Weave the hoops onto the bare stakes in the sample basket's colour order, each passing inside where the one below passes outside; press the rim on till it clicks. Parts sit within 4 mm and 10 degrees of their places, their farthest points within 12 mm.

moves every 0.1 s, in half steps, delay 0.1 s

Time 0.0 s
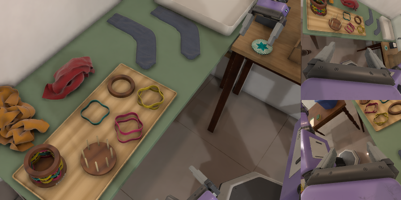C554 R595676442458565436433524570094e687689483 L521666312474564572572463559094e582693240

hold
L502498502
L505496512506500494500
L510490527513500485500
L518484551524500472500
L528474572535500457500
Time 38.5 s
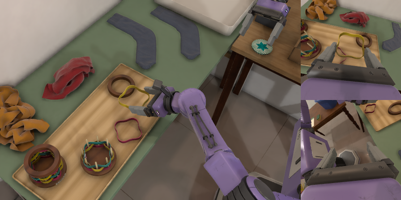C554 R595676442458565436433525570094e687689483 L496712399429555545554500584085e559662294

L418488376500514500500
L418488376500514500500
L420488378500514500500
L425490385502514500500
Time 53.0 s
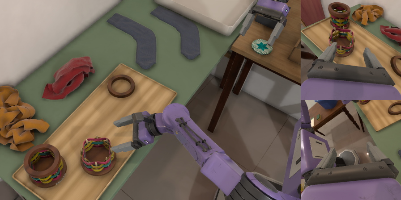C554 R595676442458565436433524570094e687689483 L480722378416554505505500600072e559661306

L491522667500550500488
L491522669500552500500
L491522667500552500489
L492520657502550500500
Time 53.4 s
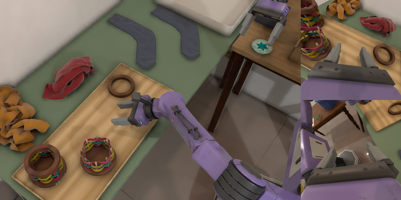C554 R595676442458565436433524570094e687689483 L479725403420554525530501595049e556670318

L493520645502546502486
L495526619502538502500
L495532595502530502500
L497530560
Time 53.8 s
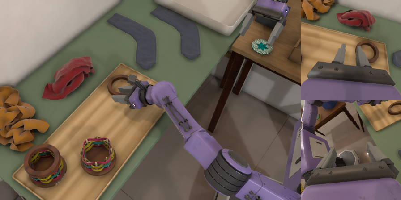C554 R595676442458565436433524570094e687689483 L479729424428554543551501586034e555680328

L496522532
hold
hold
L500502500500502500500
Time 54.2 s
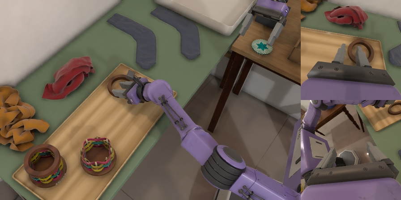C554 R595676442458565436433524570094e687689483 L478732430430554547556500583034e555684331

hold
hold
L500500500
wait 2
L492504505
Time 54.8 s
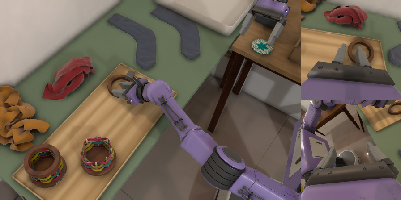C554 R595676442458565436433525570094e687689483 L478732430431554548557500582034e554684331

L485510511
L471518520
L464528527
L468536525
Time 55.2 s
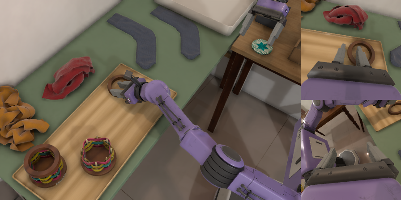C554 R595676442458565436433524570094e687689483 L475735432431554548557500582034e555689335

L479542516
L490538507
L496528502
L498518500
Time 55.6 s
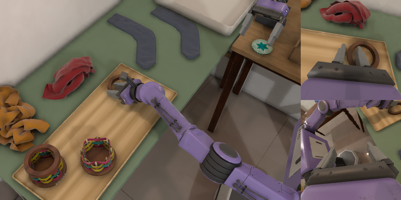C554 R595676442458565436433524570094e687689483 L472740434431554548557500582034e556695339

L500510500
L500506500
hold
hold
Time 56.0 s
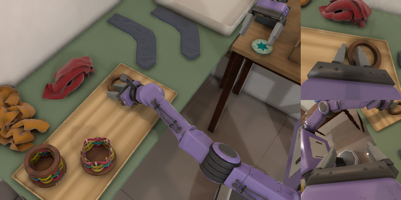C554 R595676442458565436433524570094e687689483 L472742434431554548557500582034e556696339

L500500500500500500466
hold
hold
hold
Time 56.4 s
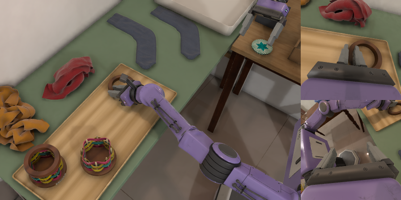C554 R595676442458565436433524570094e687689483 L472742434431554547557500582019e556696339

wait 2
L500490500
L500478500
L500452500
L500426498
L499398492
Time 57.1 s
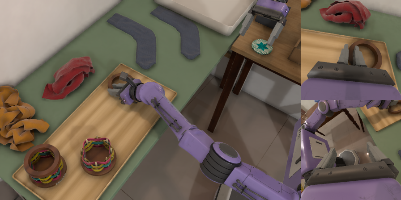C554 R595676442458565436433525570094e687689483 L472737434431554547557500582019e556693339

L499380482
L493378456
L486390425
L482420395e480428393
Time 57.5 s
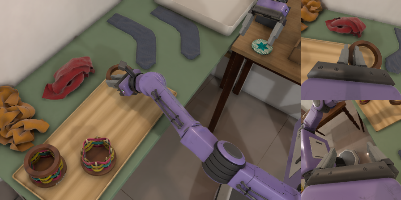C554 R595676442458565436433525570094e687689483 L471719429430554547556500583019e555684333

L478448371e480436375
L475470359
L475482353
L475486351
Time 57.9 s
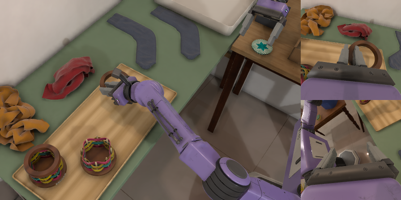C554 R595676442458565436433525570094e687689483 L468712410430554548557500582019e552675314

L475488351
L474490350
L473490352
L473490352
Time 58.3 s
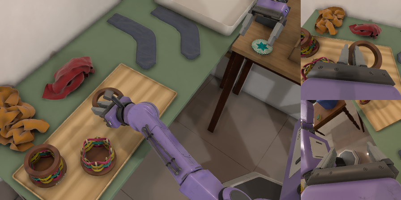C554 R595676442458565436433525570094e687689483 L463710387430554548557500582019e552673295

L473490356
L476494363
L479498377
L482510397
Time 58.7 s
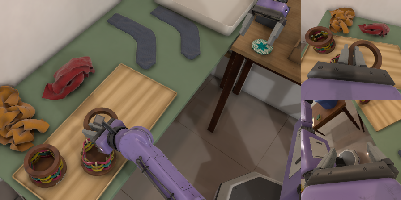C554 R595676442458565436433525570094e687689483 L459709366431554548557500582019e555676279

L486520417
L490520443
L493516466
L497508484
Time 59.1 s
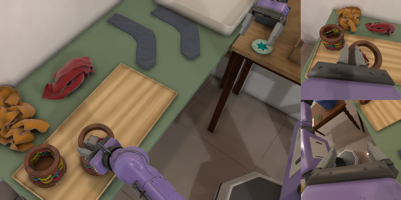C554 R595676442458565436433525570094e687689483 L457711356431554548557500582019e557679272

hold
hold
L500500498
hold
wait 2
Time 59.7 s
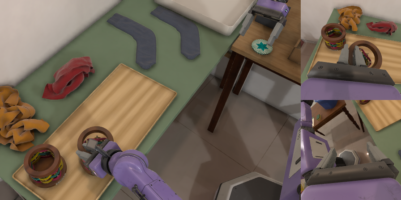C554 R595676442458565436433524570094e687689483 L457712355431554548557500582019e557679272

L500510500
L500520500
L498536500
L498546502
L498546502
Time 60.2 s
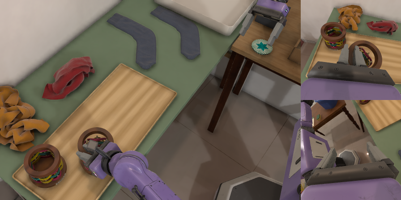C554 R595676442458565436433524570094e687689483 L457715355431554548557500582019e556680272

L500542502
L500532500
L500524500
L500516500
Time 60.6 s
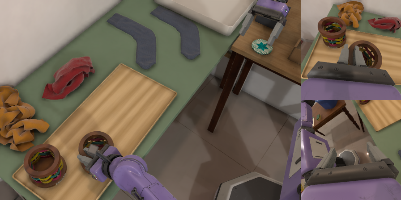C554 R595676442458565436433524570094e687689483 L457721355431554548557500582019e556682272

L500510500500500500515
hold
hold
hold
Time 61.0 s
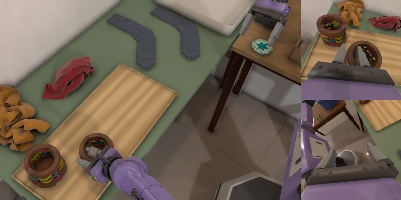C554 R595676442458565436433524570094e687689483 L457723355431554548557500582034e555682272

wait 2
L500488500
L504476502
L513464515
L527460532500500500527
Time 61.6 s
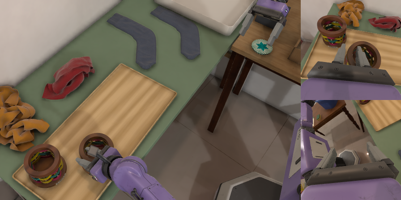C554 R595676442458565436433525570094e687689483 L457720355431554548557500582034e556681272

L538472545
L542488551500500502539
L535508541
L522518528
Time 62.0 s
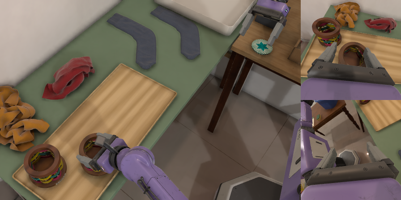C554 R595676442458565436433525570094e687689483 L463717362430554548557500583083e556678273

L509526513
L502528506
L498526502
L498526502
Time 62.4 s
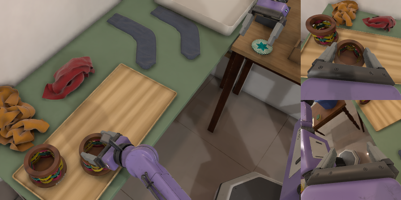C554 R595676442458565436433524570094e687689483 L464720364430553548557500582083e556679274

L496530500500500498500
L494534500
hold
hold
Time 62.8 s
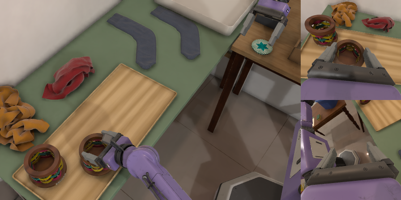C554 R596676442458564436432524570094e687689483 L464720365429551549557500582083e555680274

hold
L494524496
L494512494
L489492487
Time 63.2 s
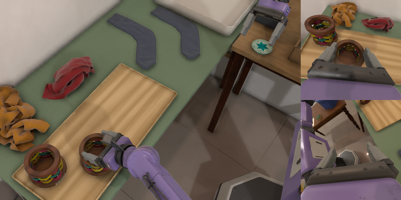C554 R596676442458564436432524570094e687689483 L464720364429551549557500582083e555680274

L482474475496498494481
L471468460
L464470451500500500476
L466488452500500500500
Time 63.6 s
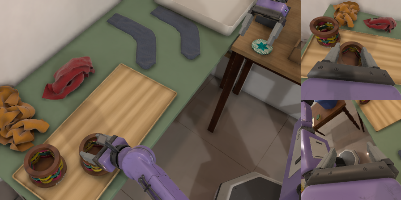C554 R595676442458565436433525570094e687689483 L461717360430554547556500583041e556679273

L471508462500500500493
L480524477
L489532489500500500500
L498532496
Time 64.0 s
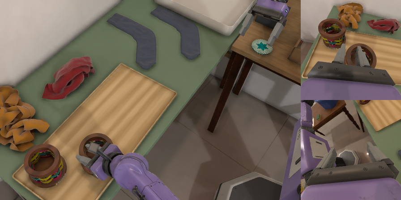C554 R595676442458565436433524570094e687689483 L457719355430554548556500583034e556681272

L500528498
L500520500
L500512500
hold
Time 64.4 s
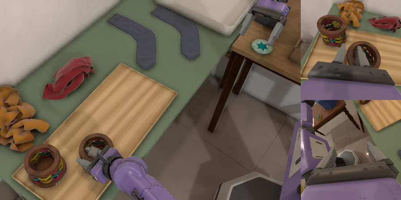C554 R595676442458565436433524570094e687689483 L457723355430554548556500583034e556682272

L500502500500500500466
hold
hold
hold
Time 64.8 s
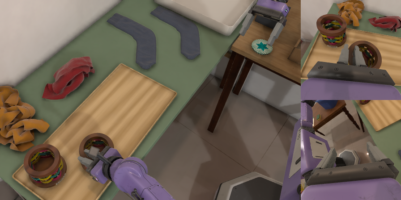C554 R595676442458565436433524570094e687689483 L457723355430554548556500583018e556682272

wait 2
L500494500
L500490500
L500488500
hold
L502492500
hold
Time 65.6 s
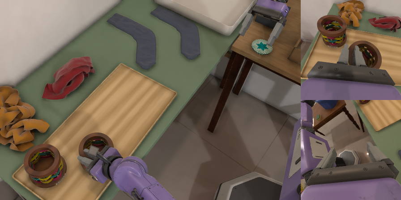C554 R595676442458565436433525570094e687689483 L457722355430554547556500583018e556682272

hold
hold
L500502500
L500508500
L500510500
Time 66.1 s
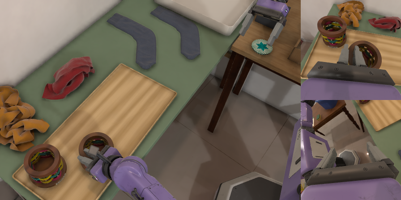C554 R595676442458565436433524570094e687689483 L457722355430554548556500583018e556682272

L500508500500500500516
L502504500
hold
hold
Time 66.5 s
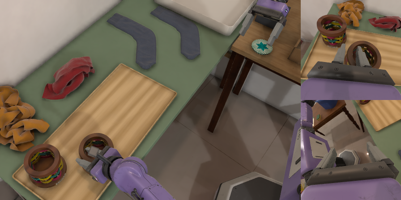C554 R595676442458565436433524570094e687689483 L457723355430554548556500583034e556682272

L500500500
L500490500
L502476500
L506450496
L515428489500500500520
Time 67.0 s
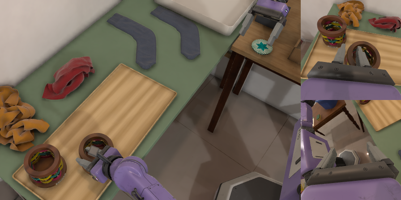C554 R595676442458565436433525570094e687689483 L457720355430554547556500583034e556681271

L540414473
L567414455500500500540
L584420445500500500535
L588430441500500500511
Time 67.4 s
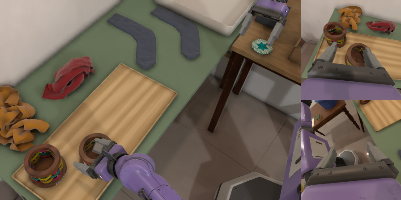C554 R595676442458565436433525570094e687689483 L465707350430553547556500583089e562678264

L578444448
L565456459
L546468470
L533478479
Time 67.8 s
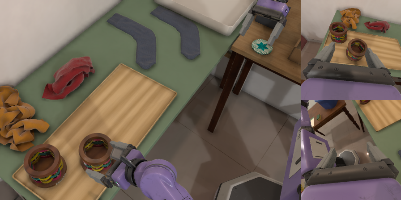C554 R595676442458565436433525570094e687689483 L475699342430553547556500583094e569680254

hold
hold
hold
hold
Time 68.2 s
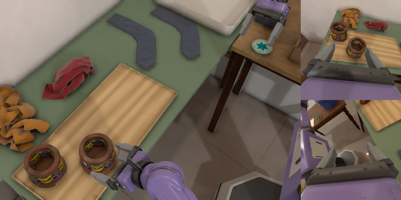C554 R595676442458565436433525570094e687689483 L477698341430554547556500583094e570681252

hold
hold
hold
hold
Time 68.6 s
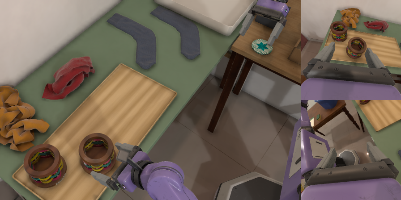C554 R595676442458565436433524570094e687689483 L477698341430554547556500583094e570681252

hold
hold
hold
hold
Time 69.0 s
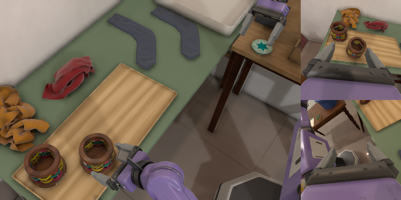C554 R595676442458565436433524570094e687689483 L477698341430554547556500583094e570681252

done
